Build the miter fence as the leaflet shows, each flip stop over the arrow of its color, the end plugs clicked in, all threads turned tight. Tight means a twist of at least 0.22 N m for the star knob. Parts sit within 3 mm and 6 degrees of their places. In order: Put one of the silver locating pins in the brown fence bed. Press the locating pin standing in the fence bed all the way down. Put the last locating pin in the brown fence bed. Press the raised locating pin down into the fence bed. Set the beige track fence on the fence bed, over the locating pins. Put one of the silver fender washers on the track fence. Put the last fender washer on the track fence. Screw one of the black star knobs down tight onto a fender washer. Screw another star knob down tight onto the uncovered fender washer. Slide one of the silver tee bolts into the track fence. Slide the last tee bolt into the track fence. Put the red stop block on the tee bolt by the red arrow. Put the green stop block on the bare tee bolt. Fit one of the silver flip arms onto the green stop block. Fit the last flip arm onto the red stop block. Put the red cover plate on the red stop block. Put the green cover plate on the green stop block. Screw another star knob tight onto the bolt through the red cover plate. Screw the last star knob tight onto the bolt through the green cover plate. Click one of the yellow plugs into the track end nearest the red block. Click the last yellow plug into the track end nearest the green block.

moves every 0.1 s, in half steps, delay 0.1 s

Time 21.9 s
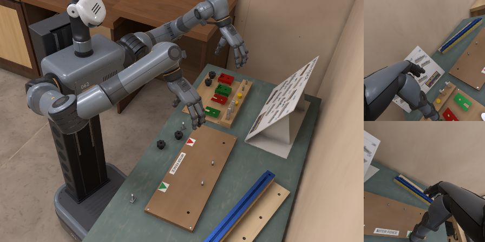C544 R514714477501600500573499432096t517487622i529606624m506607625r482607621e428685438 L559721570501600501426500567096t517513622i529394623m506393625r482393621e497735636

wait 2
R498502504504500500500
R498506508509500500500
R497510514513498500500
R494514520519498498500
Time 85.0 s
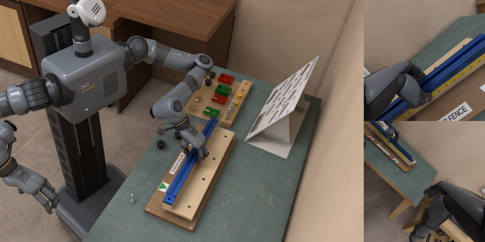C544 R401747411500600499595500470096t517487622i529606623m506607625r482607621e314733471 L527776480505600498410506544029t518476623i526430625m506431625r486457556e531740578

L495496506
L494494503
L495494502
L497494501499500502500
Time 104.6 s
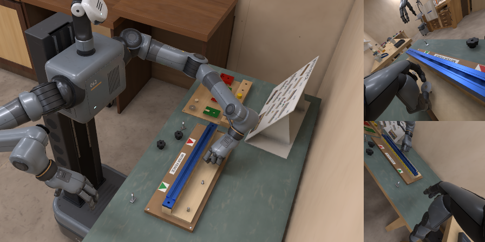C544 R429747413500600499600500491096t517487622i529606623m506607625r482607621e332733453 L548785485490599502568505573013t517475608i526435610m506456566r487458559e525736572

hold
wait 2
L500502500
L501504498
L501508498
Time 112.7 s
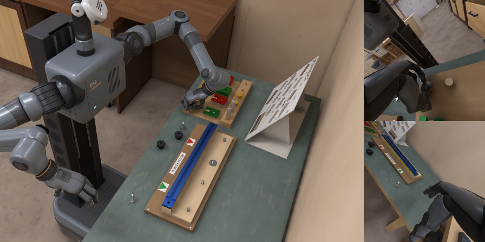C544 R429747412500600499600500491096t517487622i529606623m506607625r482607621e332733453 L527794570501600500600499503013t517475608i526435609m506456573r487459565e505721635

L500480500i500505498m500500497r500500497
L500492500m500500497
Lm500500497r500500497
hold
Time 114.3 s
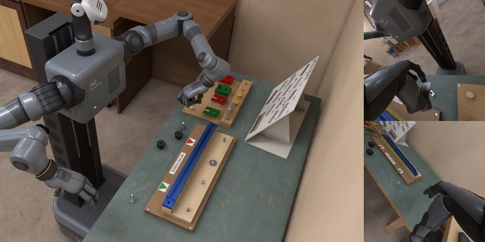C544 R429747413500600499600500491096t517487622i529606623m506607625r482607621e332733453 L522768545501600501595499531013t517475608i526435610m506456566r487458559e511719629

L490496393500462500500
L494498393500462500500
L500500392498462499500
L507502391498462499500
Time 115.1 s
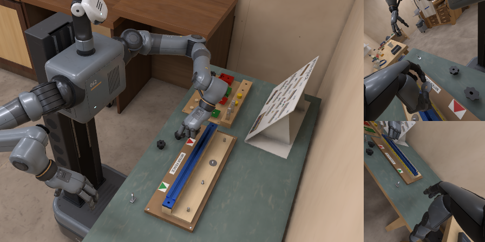C544 R429747412500600499600500491096t517487622i529606623m506607625r482607621e332733453 L523767498498600502564499577013t517475608i526435610m506456566r487458559e525730601

L535504397498464499500
L540510397498464499500
L543520399498464499500
L542538409498466499500
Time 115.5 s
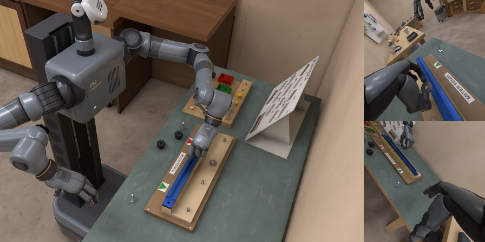C544 R429747412500600499600500491096t517487622i529606623m506607625r482607621e332733453 L531769476497600502541500591013t517475608i526435610m506456566r487458559e527730583

L539554421498470499500
L528564447499480497500
L514566473499490497500
L506552492
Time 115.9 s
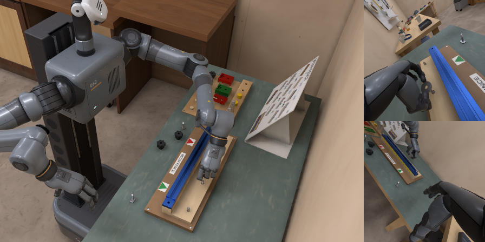C544 R429747412500600499600500491096t517487622i529606623m506607625r482607621e332733453 L538780461496600502523499597013t517475608i526435610m506456566r487458559e525734568

L504532500e498508499
L502514501
L502504501
hold
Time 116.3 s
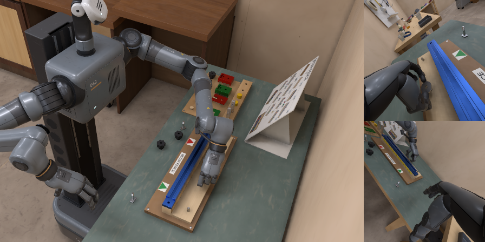C544 R429747412500600499600500491096t517487622i529606623m506607625r482607621e332733453 L539786460497600501523500597013t517475608i526435610m506456566r487458559e524736567

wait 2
L500502500
L500504500
L500506500
L500508500
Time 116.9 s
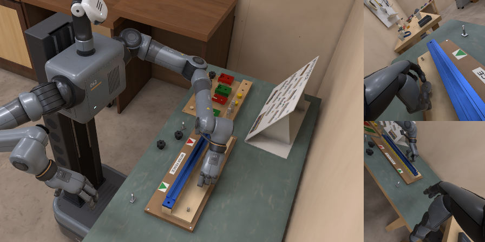C544 R429747412500600499600500491096t517487622i529606623m506607625r482607621e332733453 L539786460497600501523500597013t517475608i526436610m506456566r487458559e524736567

L500510500
L500510500
hold
hold
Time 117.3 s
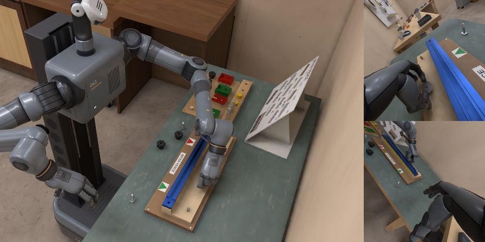C544 R429747412500600499600500491096t517487622i529606623m506607625r482607621e332733453 L539789460497600501523500597013t517475608i526436609m506456566r487458559e524737567

hold
L499504502501500498500
L497508501
L498512499
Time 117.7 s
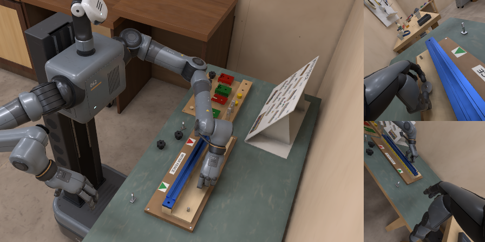C544 R429747412500600499600500491096t517487622i529606623m506607625r482607621e332733453 L539789461498600501523499597013t517475608i526435609m506456566r487458559e524738567

L500510500502500501500
L500506500
hold
hold
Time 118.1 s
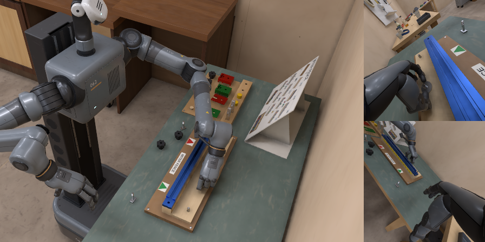C544 R429747412500600499600500491096t517487622i529606623m506607625r482607621e332733453 L538791460497600502523498597013t517475608i526435609m506456566r487458559e523738567

hold
Lt500498499i500502500
Lt499500500i500501500
Lt500501500i500499500
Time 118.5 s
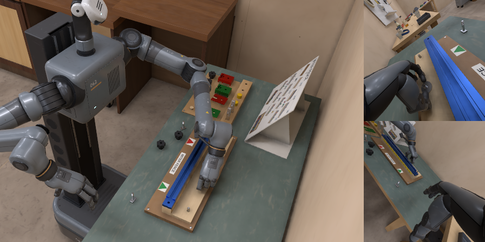C544 R429747412500600499600500491096t517487622i529606623m506607625r482607621e332733453 L538791460498600502523498597012t517475608i526435610m506456566r487458559e523738566

Lt500502500i500498499
Lt500503500i500497500
Lt500505500i500493500m500500504r500501503
Lt500503500m500500506r500501505
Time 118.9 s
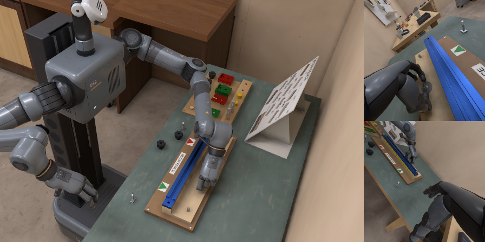C544 R429747412500600499600500491096t517487622i529606623m506607625r482607621e332733453 L538791460498600502523498597016t517477608i526433609m506456566r487458559e523738567

Li500496499m500500506r500501506
Lm500500505r500500505
Lr500500503
Lt501499499m500500502
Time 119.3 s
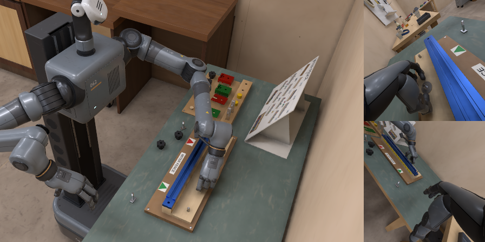C544 R429747412500600499600500491096t517487622i529606623m506607625r482607621e332733453 L538791460498600502523498597021t517479608i526428609m506457573r487460566e523738567

hold
Lm500500501
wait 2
L499482502
L499464502
L502458501
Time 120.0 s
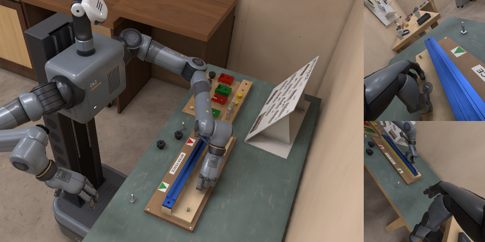C544 R429747412500600499600500491096t517487622i529606623m506607625r482607621e332733453 L538788460498600502523499597020t518479607i526428609m506457575r487460566e523738567

L501464503
L500476500
hold
hold
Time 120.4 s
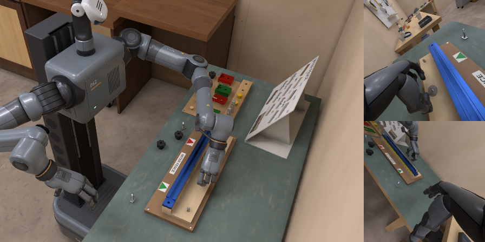C544 R429747412500600499600500491096t517487622i529606623m506607625r482607621e332733453 L539782461498600502523499597020t518479607i526428609m506457575r487460566e524735567

hold
Lt500501501i500499502m500500501
Lt499505508i500492510m500498512
Lt499517515i501479516m500486534
Lt499528514i502473513m500456547
Lt500527507i502478505m500442537
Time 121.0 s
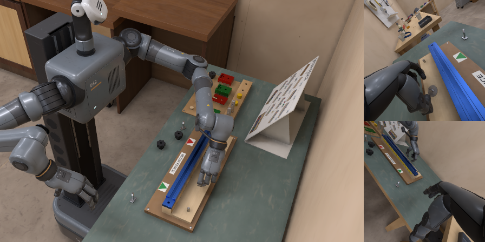C544 R429747412500600499600500491096t517487622i529606623m506607625r482607621e332733453 L539782460497600502523498597031t517484615i527419619m506455588r487460566e524735567

Lm500451517
Lt501508498i501494498m500472501
hold
Lm500496499
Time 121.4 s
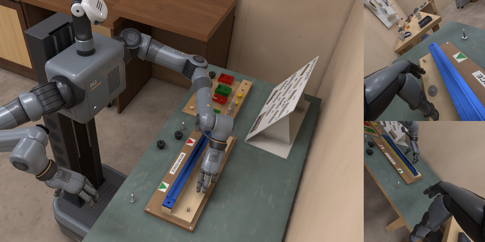C544 R429747412500600499600500491096t517487622i529606623m506607625r482607621e332733453 L539782460497600502523498597096t517511622i529397624m506397625r487460566e524735567

hold
L499496502t500491501i499507501m500503500
L500472509t500485501i499513501m500509500
L502448521t500483501i498516501m500512500
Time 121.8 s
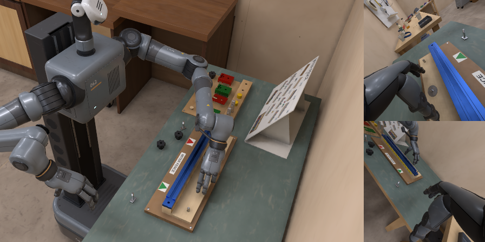C544 R429747412500600499600500491096t517487622i529606623m506607625r482607621e332733453 L538782461497600502523498597096t517511622i529395624m506393624r487460566e524735567

L505440552501502498500t500485500i499513500m500513500e514470548
L505446581501506498500t500486500i499513500m500512500e512474576
L508462601500508500500t500494500i499511500m500512500e507484591
L509482613499510502500t500495500i499506500m500512500e499492598
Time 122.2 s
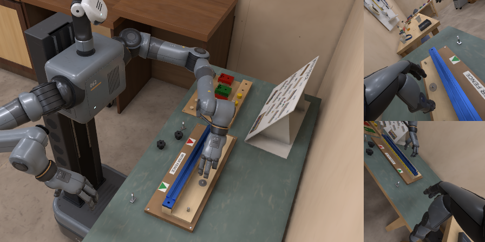C544 R429747412500600499600500491096t517487622i529606623m506607625r482607621e332733453 L539770471499600502525498597064t517491623i527414624m506408624r487460566e527730577

L509494613499512502500i500501500m500501500e491492601
L507500612502514501500t500493500i500502500m500499500r500500498
L507502614502514501500t500498500i500501500m500503500r500500501
L507500614502514501500t500498500i500502500m500504500r500501500
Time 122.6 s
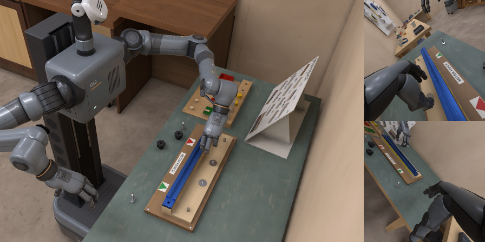C544 R429747412500600499600500491096t517487622i529606623m506607625r482607621e332733453 L541767495499600502533499595052t517486623i527420624m506415624r487460566e525728599

L508500615502516501500t500502500m500502500r500500501
L509502613502518501500t500501500m500500501
L509502613500518500500m500502500
L508500615499520502500e458462568
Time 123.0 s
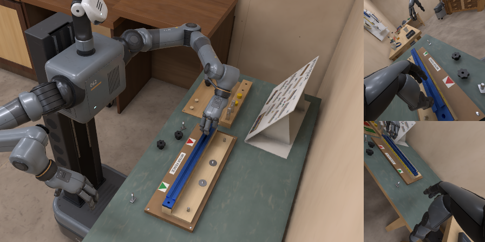C544 R429747413500600499600500491096t517487622i529606623m506607625r482607621e332733453 L542767519500600502543498590049t517485623i526421624m506418625r487460566e518724618

L508500615501522503500e459458558
L508500615502522501500
L509502613502522501500
L509502613502524501500
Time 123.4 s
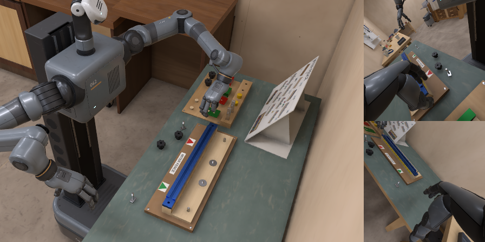C544 R429747412500600499600500491096t517487622i529606623m506607625r482607621e332732453 L544767544501600502557498582048t517485623i526421624m506421625r487460566e509715631

L510500616499526502500
L510500616499526502500
L508502615500528500500
L508502615502528501500
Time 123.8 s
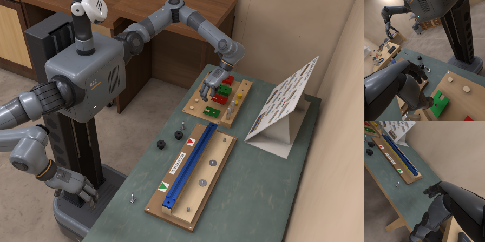C544 R429747412500600499600500491096t517487622i529606623m506607625r482607621e332732453 L545766568501600501571498570048t517485623i526421624m506421625r487460566e500706638

L508500615502530501500
L508500615500532500500
L509504613500532500500
L507512612502532501500
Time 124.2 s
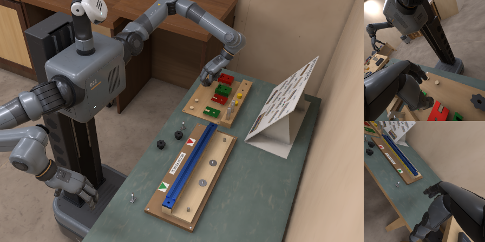C544 R429747412500600499600500491096t517487622i529606623m506607625r482607621e332732453 L547766593502600501585498552048t517485623i526421624m506421625r487460566e494698640

L507530605502530501500
L507548591500528500500
L504560558500518500500
L501558528502510501500
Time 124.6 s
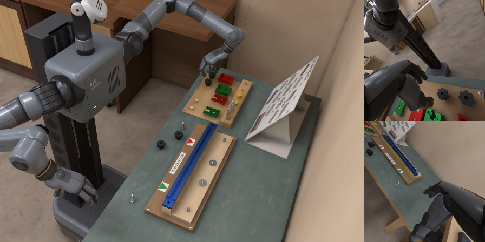C544 R429747412500600499600500491096t517487622i529606623m506607625r482607621e332732453 L548772615502600501595497532048t517485623i526421624m506421625r487460566e493697641

L500536509
hold
hold
hold
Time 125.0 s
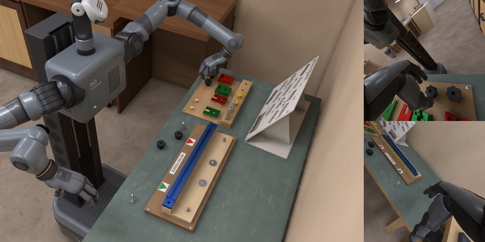C544 R429747412500600499600500491096t517487622i529606623m506607625r482607621e332732453 L548780618502600501596498528048t517485623i526421624m506421625r487460566e494701641

hold
hold
L500516500
L500532500
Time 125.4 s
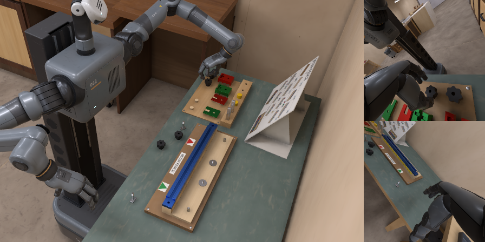C544 R429747412500600499600500491096t517487622i529606623m506607625r482607621e332732453 L548780619502600502596498528048t517485623i526421624m506421625r487460566e494701641

L500540500
L500536500500498500500
L498522499
hold
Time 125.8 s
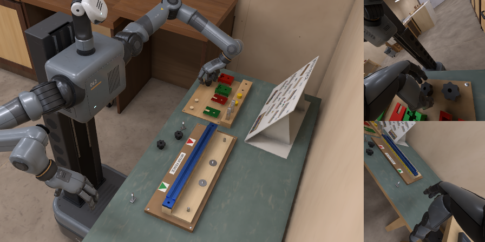C544 R429747413500600499600500491096t517487622i529606623m506607625r482607621e332732453 L548788619501600502596498529048t517485623i526421624m506421625r487460566e496705641

hold
L500498500
Lt500498500i500502500m500503500
Lt500496500i500505500m500505500
Lm500505500
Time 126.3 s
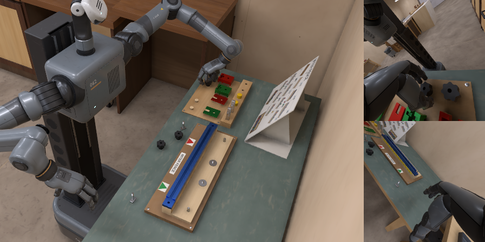C544 R429747412500600499600500491096t517487622i529606623m506607625r482607621e332732453 L548788619502600502596498528047t517485623i526422624m506421625r487460566e496706642

Lt500496500i500505500m500505500
Lt500497500i500505500m500505500
Lt500497500m500505500
Lt500497500i500504500m500505500
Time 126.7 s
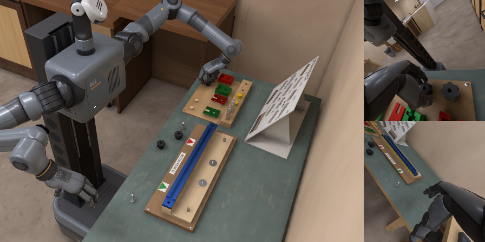C544 R429747412500600499600500491096t517487622i529606623m506607625r482607621e332732453 L548788619502600502596498529036t517480623i526428625m506428625r487460566e496706642

Lt500497500i500504500m500505500
Lt500497500i500504500m500501500
Lt499501500i500505500m500499500
Lt500496500i500501500m500502499
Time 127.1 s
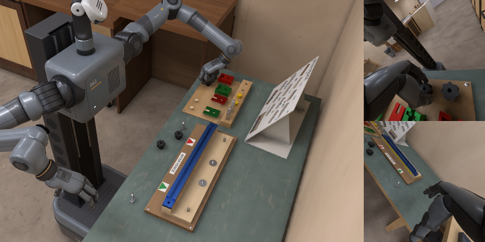C544 R429747412500600499600500491096t517487622i529606623m506607625r482607621e332732453 L548788619502600502596498529031t517479623i525432625m506432625r487460566e496706642

Lt501488498i500504499m500507498r500500498
Lt502484497i500505498m500508498r500500497
Lt501486497
L500496500t501485497i499507498m500508498r500500497
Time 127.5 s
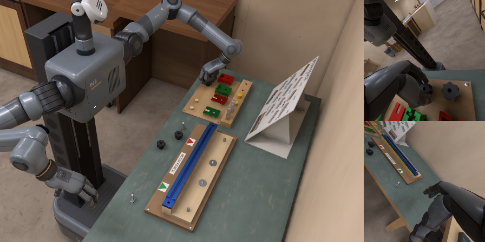C544 R429747412500600499600500491096t517487622i529606623m506607625r482607621e332732453 L548788619502600502596498529028t517477623i525433625m506432625r487460565e496706642

L500474500r500500497
L501446498m500509497
L500420487500496500500t502485497r500500497
L500408469500490500500t502484496i499508498
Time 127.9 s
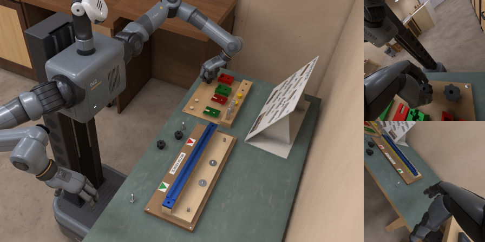C544 R429747413500600499600500491096t517487622i529606623m506607625r482607621e332732453 L548782618502600502596498529028t517477623i525433624m506433625r487460561e495702641

L499414445500480500500r500499497
L500432426499472502500t502482495i499509498m500510496
L500452408499468502500t502480495m500511496r500499498
L500468399500466500500r500499498
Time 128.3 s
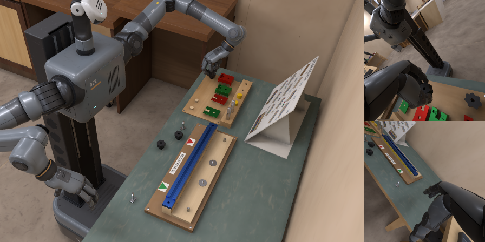C544 R429747412500600499600500491096t517487622i529606623m506607625r482607621e332732453 L548764607502600501591498542028t517477623i525433624m506433625r487459558e493696641

L501480394500464500500
L500488392497464501500r500499499
L499496389497462501500
L499500389498462499500e523524490
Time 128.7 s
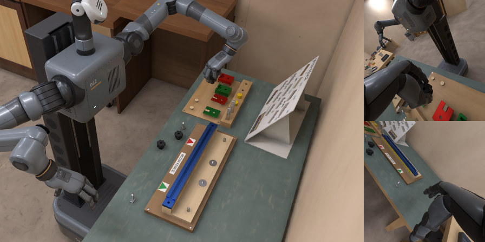C544 R429747412500600499600500491096t517487622i529606623m506607625r482607621e332732453 L548759584501600502577498564027t517477623i525433625m506433625r486458556e496700640

L501502390498462499500
L499502389498462499500
L499502389498462499500
L499502389498462499500
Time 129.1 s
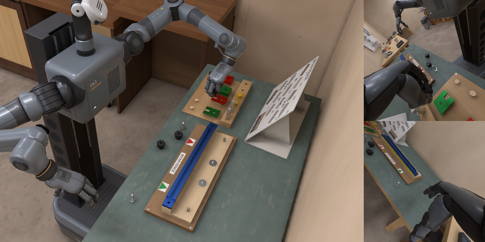C544 R429747412500600499600500491096t517487622i529606623m506607625r482607621e332733453 L548759560500600501555499583027t517477623i525433625m506433625r486457556e501706637

L501502390499462497500
L501502390499462497500
L500502387498462499500
L499502389498462499500
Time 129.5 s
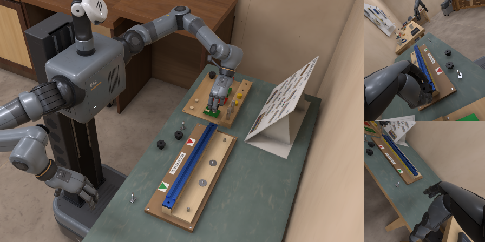C544 R429747413500600499600500491096t517487622i529606623m506607625r482607621e332733453 L548760537500600501529499596027t517477623i525433625m506433625r486457556e509714631

L499502389497462496500
L498502386497462496500
L497508388499462497500e539522428
L500518392499464497500
